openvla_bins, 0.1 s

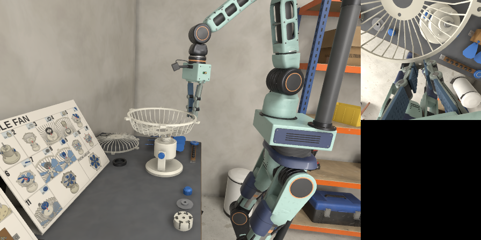R 46 -29 838, -7 96 26, -57 -25 78, 15. Base. Camera 449, 7 -96 -26

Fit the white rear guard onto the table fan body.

133 122 143 127 141 131 0 128 128 128
